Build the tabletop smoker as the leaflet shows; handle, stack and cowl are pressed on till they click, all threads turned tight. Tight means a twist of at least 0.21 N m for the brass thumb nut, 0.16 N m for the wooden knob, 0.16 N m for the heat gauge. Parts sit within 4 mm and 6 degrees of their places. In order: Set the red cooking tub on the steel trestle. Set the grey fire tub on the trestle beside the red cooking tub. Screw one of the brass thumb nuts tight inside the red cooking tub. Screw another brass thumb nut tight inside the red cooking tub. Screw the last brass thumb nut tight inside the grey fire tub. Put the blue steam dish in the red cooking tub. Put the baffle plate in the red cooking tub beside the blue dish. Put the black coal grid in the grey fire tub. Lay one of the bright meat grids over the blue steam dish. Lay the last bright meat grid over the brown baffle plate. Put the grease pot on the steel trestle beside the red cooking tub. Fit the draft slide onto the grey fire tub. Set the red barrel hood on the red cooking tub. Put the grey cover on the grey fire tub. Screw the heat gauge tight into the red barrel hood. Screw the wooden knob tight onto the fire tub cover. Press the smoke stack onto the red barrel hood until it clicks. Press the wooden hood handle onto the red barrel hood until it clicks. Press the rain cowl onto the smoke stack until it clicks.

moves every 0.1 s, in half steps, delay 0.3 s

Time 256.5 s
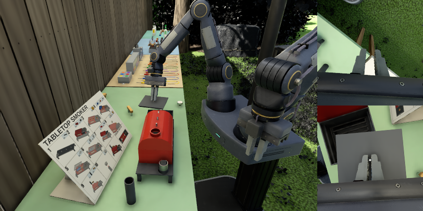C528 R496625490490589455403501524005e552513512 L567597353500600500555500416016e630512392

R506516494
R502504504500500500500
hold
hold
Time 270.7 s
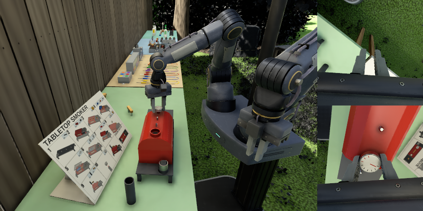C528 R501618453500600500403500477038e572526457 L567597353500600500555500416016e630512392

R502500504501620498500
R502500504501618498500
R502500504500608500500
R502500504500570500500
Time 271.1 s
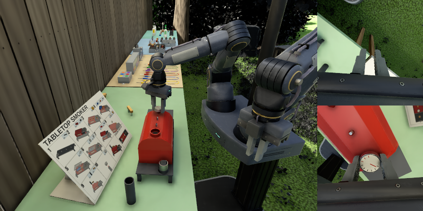C528 R501618453499600500422500562038e576535447 L567597353500600500555500416016e630512392

hold
hold
R501500503500500500500
hold
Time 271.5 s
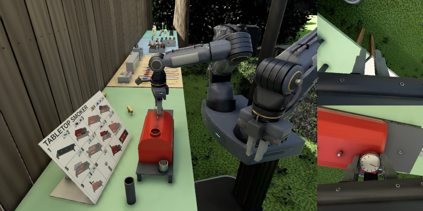C528 R501618453500600501484499599038e577542441 L567597353500600500555500416016e630512392

R501500503500500500513
hold
hold
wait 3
R503500502500492500500
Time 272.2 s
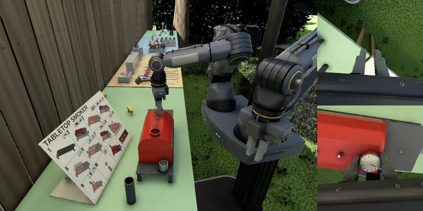C528 R501618453500600501485499599039e576542440 L567597353500600500555500416016e630512392

R503498502500450500500e498488511
R502498501498406499500
R502498501498384499500
R501498503500380500500e491456539
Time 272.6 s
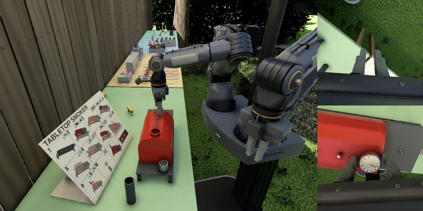C528 R501619453500600501483499599051e576542441 L567597353500600500555500416016e630512392

R501498503499382502500
R502498501500380500500e487460541
R502498504500378500500
R501500503498382499500
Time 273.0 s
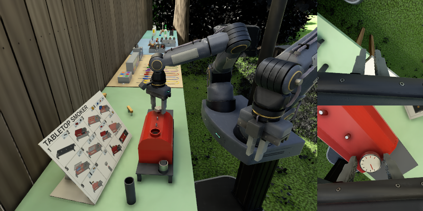C528 R501618453500600500418500558051e575534448 L567597353500600500555500416016e630512392

R502500504498384499500e481470547
R502498501500380500500
R503498502500380500500
R501498503500382500500
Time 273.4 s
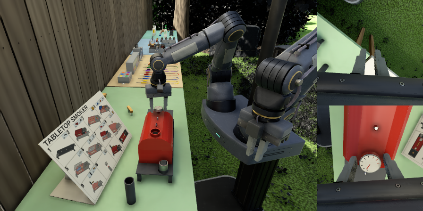C528 R501619453500600500404500472051e571525458 L567597353500600500555500416016e630512392

R502498504500380500500e476478549
R501498503500380500500
R501498503498382499500
R501498503498380499500e474488545
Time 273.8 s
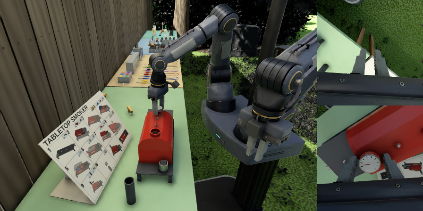C528 R501618453500600500462501408051e566520469 L567597353500600500555500416016e630512392

R502500504500382500500
R503500502499380502500
R502498501499380502500
R502498501500380500500e477498535
